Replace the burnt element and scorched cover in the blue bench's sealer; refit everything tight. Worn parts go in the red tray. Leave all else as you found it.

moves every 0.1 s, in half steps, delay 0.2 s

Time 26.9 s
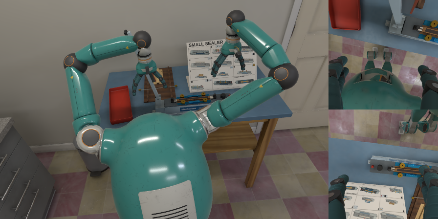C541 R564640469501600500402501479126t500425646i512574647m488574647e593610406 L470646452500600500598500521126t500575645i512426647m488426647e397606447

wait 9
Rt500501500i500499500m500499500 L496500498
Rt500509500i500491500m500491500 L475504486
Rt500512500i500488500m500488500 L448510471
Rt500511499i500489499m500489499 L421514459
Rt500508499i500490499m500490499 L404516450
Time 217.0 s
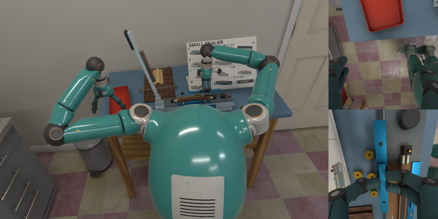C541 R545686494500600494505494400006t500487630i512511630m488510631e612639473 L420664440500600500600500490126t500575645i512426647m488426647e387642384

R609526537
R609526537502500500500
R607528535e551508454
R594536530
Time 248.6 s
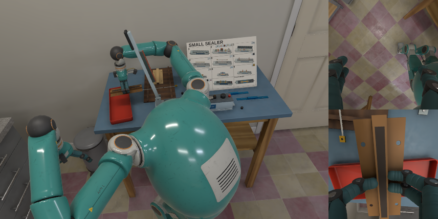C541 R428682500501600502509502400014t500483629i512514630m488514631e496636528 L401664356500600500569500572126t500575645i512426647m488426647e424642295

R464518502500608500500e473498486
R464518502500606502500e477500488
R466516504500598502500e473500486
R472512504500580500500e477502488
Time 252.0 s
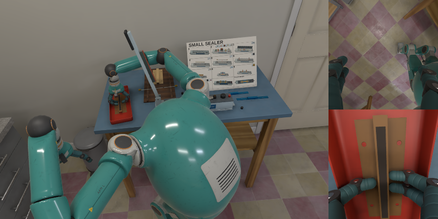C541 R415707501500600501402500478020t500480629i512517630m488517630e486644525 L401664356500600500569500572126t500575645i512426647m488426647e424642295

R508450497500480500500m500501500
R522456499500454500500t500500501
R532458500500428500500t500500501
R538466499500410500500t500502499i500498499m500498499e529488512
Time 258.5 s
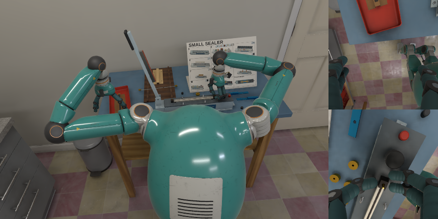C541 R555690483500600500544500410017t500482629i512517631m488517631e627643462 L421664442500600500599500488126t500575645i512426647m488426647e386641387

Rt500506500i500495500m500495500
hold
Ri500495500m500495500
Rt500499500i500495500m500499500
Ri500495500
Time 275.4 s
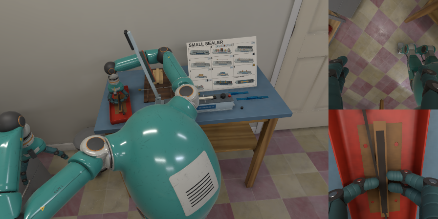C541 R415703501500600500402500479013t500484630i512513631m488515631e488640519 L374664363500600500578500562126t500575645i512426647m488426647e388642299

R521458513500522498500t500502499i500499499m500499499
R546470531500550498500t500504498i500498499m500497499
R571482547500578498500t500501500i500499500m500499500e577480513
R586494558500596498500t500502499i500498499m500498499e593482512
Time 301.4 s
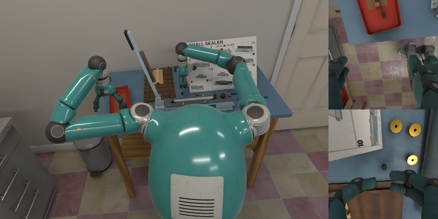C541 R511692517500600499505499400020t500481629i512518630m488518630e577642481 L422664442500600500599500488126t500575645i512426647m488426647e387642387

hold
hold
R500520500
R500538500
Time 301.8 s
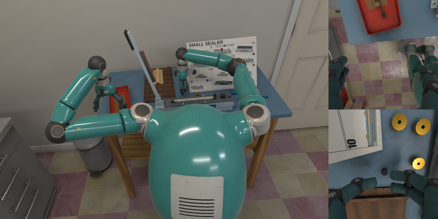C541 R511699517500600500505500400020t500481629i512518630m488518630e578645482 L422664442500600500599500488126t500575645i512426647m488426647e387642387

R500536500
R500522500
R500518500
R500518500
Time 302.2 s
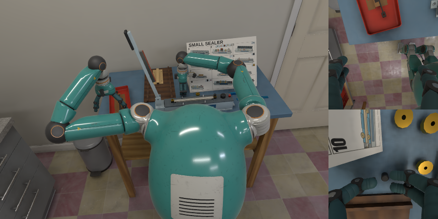C541 R511705517500600500505500400020t500481629i512518630m488518630e578648482 L422664442500600500599500488126t500575645i512426647m488426647e387642387

hold
R500504500
R500500500t500503500i500496500m500496500
Rt500504500i500495500
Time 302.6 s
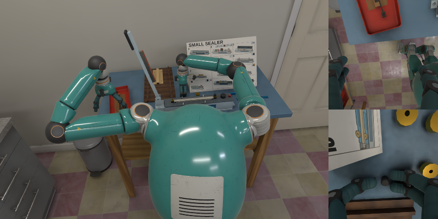C541 R511708517500600500505500400020t500481629i512518630m488518630e578650482 L422664442500600500599500488126t500575645i512426647m488426647e387642387

Rt500504500m500496500
Rt500503500i500495500m500495500
Rt500503500i500495500
Rt500503500i500495500m500495500
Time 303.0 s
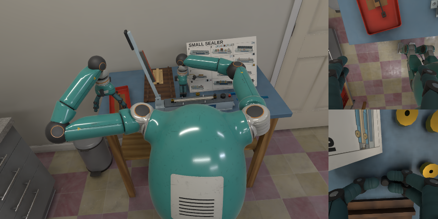C541 R511708517500600500505500400013t500484629i512514630m488515630e578650482 L422664442500600500599500488126t500575645i512426647m488426647e387642387

Rt500504500i500495500m500495500
Rt500499500i500495500m500495500
Rt500500499i500499499m500500499
Rt500503497i500499498m500499498
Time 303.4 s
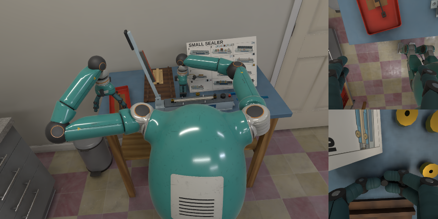C541 R511707517500600500505500400004t500488630i512509631m488510631e578650482 L422664442500600500599500488126t500575645i512426647m488426647e387642387

Rm500500499
Rt500504498i500498499m500498499
Rt500503499
hold
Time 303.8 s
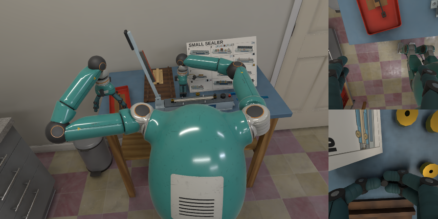C541 R511708517500600500505500400004t500488629i512509630m488510630e578650482 L422664442500600500599500488126t500575645i512426647m488426647e387642387

hold
R498480498
R495458490
R481440463e498458494
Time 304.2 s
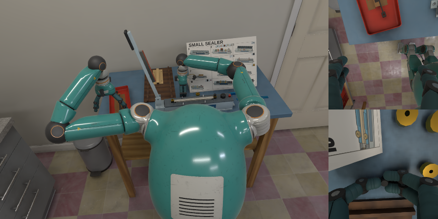C541 R511707517500600500505500400004t500488629i512508630m488510630e578650482 L422664442500600500599500488126t500575645i512426647m488426647e387642387

R465436432
R452436411
R447444399498500500500
R447448395496500500500
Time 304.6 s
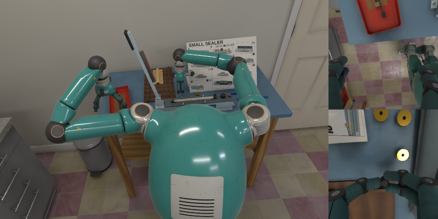C541 R506694507499600500505500400004t500488629i512508630m488510630e577642481 L422664442500600500599500488126t500575645i512426647m488426647e387642387

R447450401e461460487
R456460419
R470470440498500500500
R484484469
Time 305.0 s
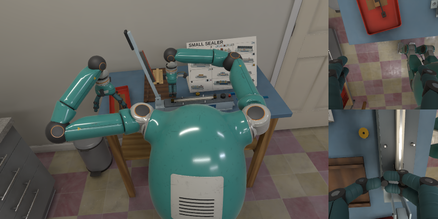C541 R494683485499600499504500400004t500488629i512508630m488510630e570635479 L422664442500600500599500488126t500575645i512426647m488426647e387642387

R495496490498500500500
hold
hold
hold
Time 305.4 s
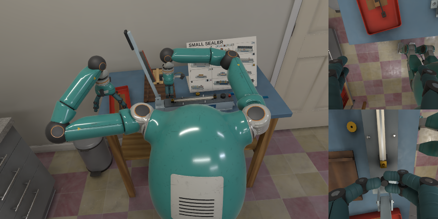C541 R491680479499600499504499400004t500488629i512508630m488510630e567632478 L421664442500600500599500488126t500575645i512426647m488426647e387642387

R502502500
R506506502
R506508502
R506508502498500498500
R506506500
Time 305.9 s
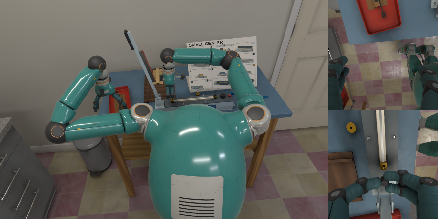C541 R492681480499600498504498400004t500488629i512508630m488510630e567632478 L421664442500600500599500488126t500575645i512426647m488426647e387642387

R506506500
R506508502
R508508501
R508508499
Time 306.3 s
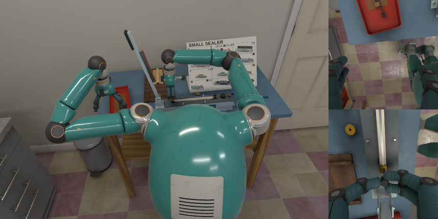C541 R493683480500600497504497400004t500488629i512508630m488510630e568633478 L421664442500600500599500488126t500575645i512426647m488426647e387642387

R506508500498502498500
R506508502
R506508500
R504508500
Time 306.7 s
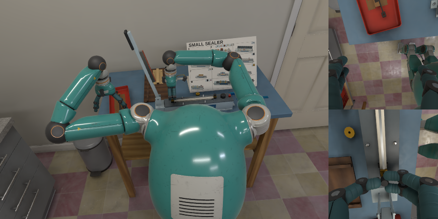C541 R495685480501600497504497400004t500488629i512508630m488510630e569634479 L422664442500600500599500488126t500575645i512426647m488426647e387642387

R502508500
R500510500
R500510500
R500510500
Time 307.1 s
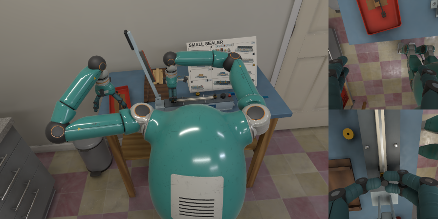C541 R496686480501600496503496400004t500488629i512508630m488510630e570635479 L422664442500600500599500488126t500575645i512426647m488426647e387642387

R500500500
hold
hold
hold
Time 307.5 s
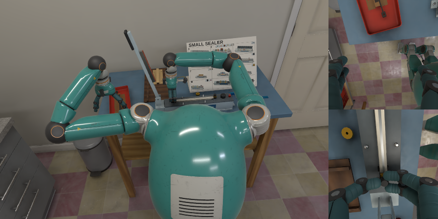C541 R495687480501600496503496400003t500488629i512508630m488510630e570636479 L421664442500600500599500488126t500575645i512426647m488426647e387642387

hold
Rt500502500i500497499m500497499
hold
Rt500501500i500499500m500499500
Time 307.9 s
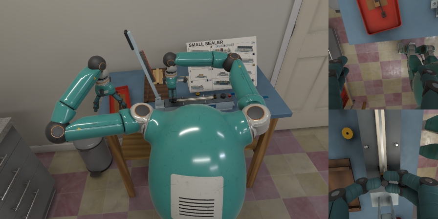C541 R495687480501600496503496400003t500488629i512508630m488510630e570636479 L421664442500600500599500488126t500575645i512426647m488426647e387642387

Rt500500499i500501500m500501500
Rt500498499i500502500m500502500
Rt500497499i500504499m500503499
Rt500496500i500505500m500504500
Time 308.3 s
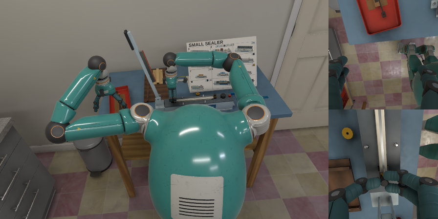C541 R495687480501600496503496400005t500487629i512509631m488510630e570636479 L421664442500600500599500488126t500575645i512426647m488426647e387642387

Ri500504500m500504500
Ri500504500
Ri500503500m500502500
hold
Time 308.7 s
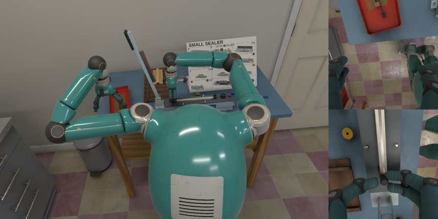C541 R495687480501600496503496400013t500483629i512513630m488514630e570636479 L422664442500600500599500488126t500575645i512426647m488426647e387642387

hold
R500498498
R502496496
R501490490502500500500
R501486486504500500500
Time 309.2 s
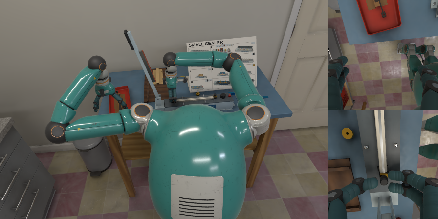C541 R495687479501600496503496400015t500483629i512516630m488516630e570636479 L422664442500600500599500488126t500575645i512426647m488426647e387642387

R501486482504498502500
R501492480504498502500
R499498486
R500504494
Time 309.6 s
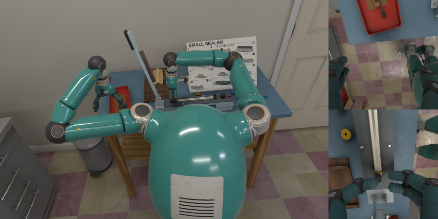C541 R496684476500600499504499400016t500483629i512516630m488516630e571634479 L421664442500600500599500488126t500575645i512426647m488426647e387642387

R500506500
R500508500
R500510500
R500514500
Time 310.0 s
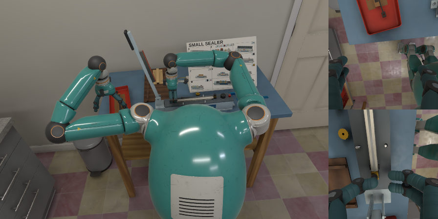C541 R496685475500600500504500400016t500483629i512516630m488516630e571634479 L421664442500600500599500488126t500575645i512426647m488426647e387642387

R500518500t500500501
R500524498t500499503
R500528496
R500530496498500498500t500497506
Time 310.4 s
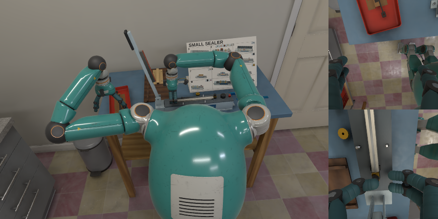C541 R496686475499600501504501400014t500485626i512516630m488516630e571634479 L422664442500600500599500488126t500575645i512426647m488426647e387642387

R500530494t500496507
Rt500496508
R500528494t500495509
Rt500495510
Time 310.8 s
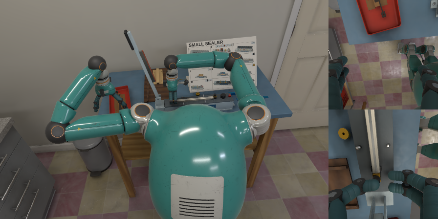C541 R496687476499600502503502400013t500485624i512516630m488516630e571635479 L422664442500600500599500488126t500575645i512426647m488426647e387642387

Rt500494511
R499514492t500493512
R499496492t500492512
R502476496t500492511e496482494
R506458500t500491507i500502500m500502500
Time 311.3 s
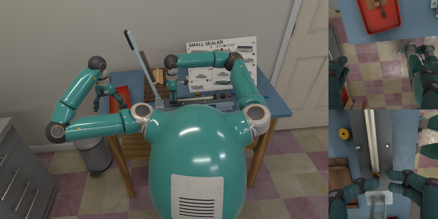C541 R496686476499600502504502400013t500485627i512516630m488516630e571635479 L422664442500600500599500488126t500575645i512426647m488426647e387642387

R522446507498502500500t500490500i500507500m500507500
R545446513t500497494
R572462521498504500500t500501493
R594482528500508500500e590498496
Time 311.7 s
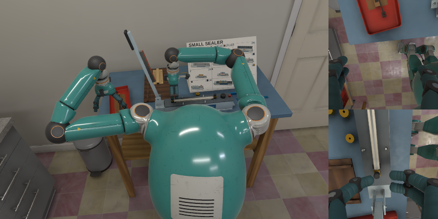C541 R499676476500600500503500400028t500474636i512519631m488519630e572630478 L421664442500600500599500488126t500575645i512426647m488426647e387642387

R602500529500508500500e598504491
R598512527500508500500
R574526521500506498500
R543534513500504498500
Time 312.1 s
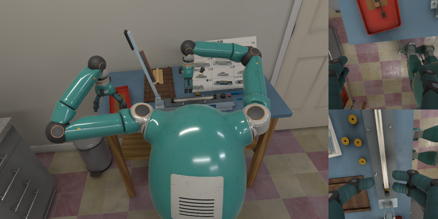C541 R519673482499600500498500400029t500476630i512523631m488523630e590629476 L422664442500600500599500488126t500575645i512426647m488426647e387642387

R517528507
R504512502
hold
hold
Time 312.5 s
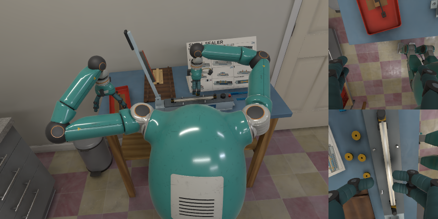C541 R527679484500600500495500400029t500476630i512523631m488523630e601634475 L421664442500600500599500488126t500575645i512426647m488426647e387642387

R527500508500516500500t500502500i500498500m500499500
R557500518500532500500
R586500526498546500500
R600500531498556500500m500499500e583498458
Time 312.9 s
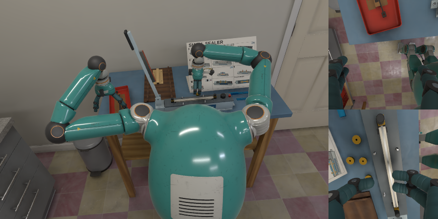C541 R531679485500600500487500401028t500477630i512522631m488522630e603634475 L421664442500600500599500488126t500575645i512426647m488426647e387642387

R608500533500562500500e585496450
R608500533500562498500e579500449
R608502533500562498500e567500449
R604502531500558498500
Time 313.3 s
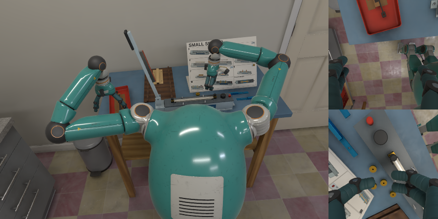C541 R550679491499600500453500412026t500478630i512521630m488521630e620634466 L422664442500600500599500488126t500575645i512426647m488426647e387642387

R584500524500546500500
R559500518500534500500
R531500510500518498500
R508500503500506498500
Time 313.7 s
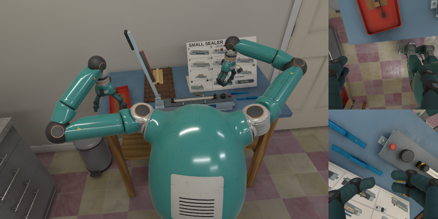C541 R573679497499600500419499441026t500478630i512521630m488521630e633635456 L422664442500600500599500488126t500575645i512426647m488426647e387642387

hold
hold
hold
B501503506
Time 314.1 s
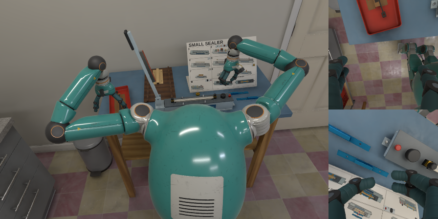C541 R575679498500600500416500446026t500478630i512521630m488521630e635635454 L421664442500600500599500488126t500575645i512426647m488426647e387642387

B502508516
B503513528
B503519538
B504524548
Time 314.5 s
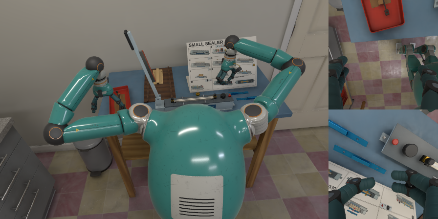C541 R572679500500600500417500444026t500478630i512521630m488521630e632635457 L419663441500600500600500491126t500575645i512426647m488426647e386642385

B505528557
B506531564
B506534569
B505536572
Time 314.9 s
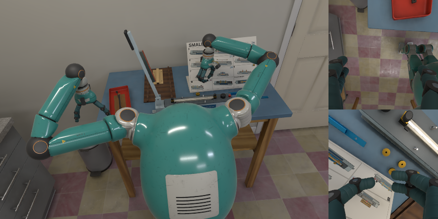C541 R541679510500600500428500431026t500478630i512521630m488521630e611635475 L400664427500600500600500507126t500575645i512426647m488426647e377642369

B505537574
B506537574
B506535572
B505533569
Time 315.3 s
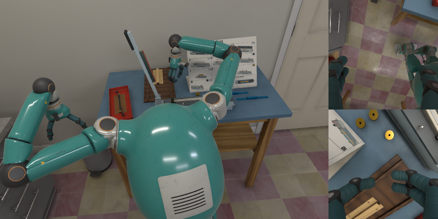C541 R497679516500600500445500417026t500478630i512521630m488521630e574635497 L378664404500600500596500529126t500575645i512426647m488426647e369642343

B505531563
B505528556
B504523548
B503518538
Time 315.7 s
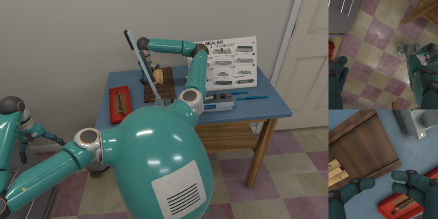C541 R457679513500600500462500407026t500478630i512521630m488521630e535635510 L363664379500600500588500547126t500575645i512426647m488426647e366642317

B503513527
B502508516
hold
hold
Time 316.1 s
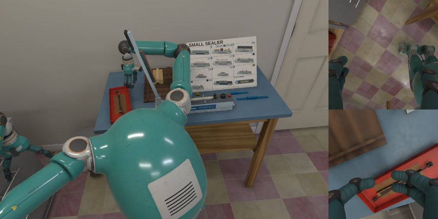C541 R437679508501600500472500404026t500478630i512521630m488521630e512635514 L357664365500600500583500556126t500575645i512426647m488426647e367642302

hold
hold
hold
hold
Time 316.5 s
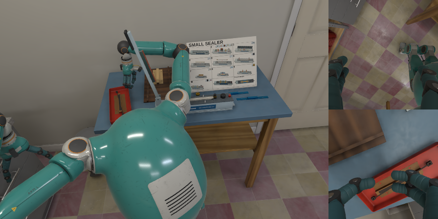C541 R437679508500600500473500404026t500478630i512521630m488521630e510635514 L357664365500600500583500557126t500575645i512426647m488426647e368642300

hold
R516506523500514500500
R531512548500530500500
R547520571500542500500
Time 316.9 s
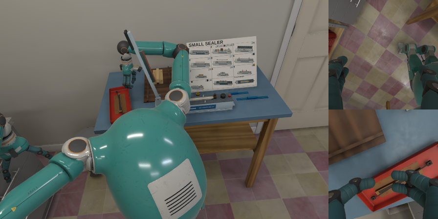C541 R437679508500600500472500404026t500478630i512521630m488521630e510635514 L357664365500600500582500557126t500575645i512426647m488426647e368642300

R556522584500550500500
R560524590500556500500
R558524590500556500500e542508491
R560524592500556500500e534506492
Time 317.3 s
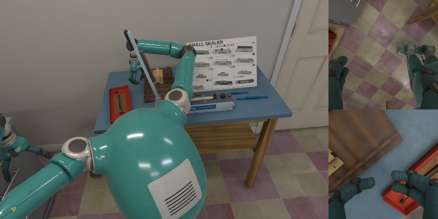C541 R447683524500600500442500419026t500478630i512521630m488521630e519638513 L357664365500600500582500557126t500575645i512426647m488426647e368642300

R560524592502556500500e530506492
R560526592502556500500e522508495
R560524592500556500500e510510499
R560524590500556500500e502508502
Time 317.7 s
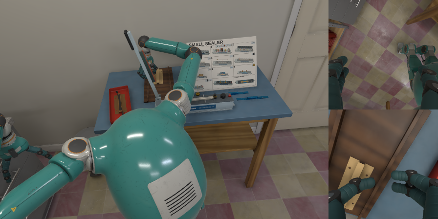C541 R459688542500600500416500446026t500478630i512521630m488521630e527639511 L357664365500600500582500557126t500575645i512426647m488426647e368642300

R556522584500552500500
R545518569502542500500
R531514548502530500500
R516506525
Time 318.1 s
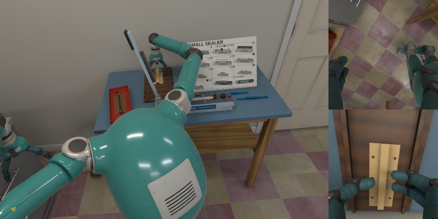C541 R473694563500600499401500488026t500478630i512521630m488521630e528641511 L357664365500600500582500557126t500575645i512426647m488426647e368642300

R505502508500504500500
hold
hold
R478502503502498498500
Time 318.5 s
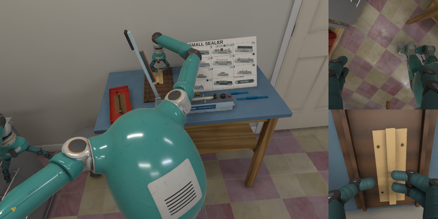C541 R477695568500600500400500498026t500478630i512521630m488521630e527643512 L357664365500600500582500557126t500575645i512426647m488426647e368642300

R464504508502496498500
R472504506
R490502503
hold
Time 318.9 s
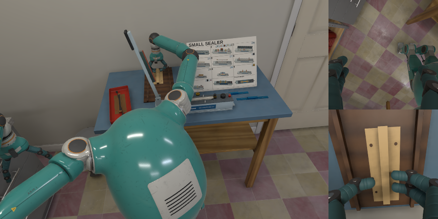C541 R472696569501600500400501496026t500478630i512521630m488521630e523643513 L357664365500600500582500557126t500575645i512426647m488426647e368642300

hold
R500518500
R500536502
R502536502
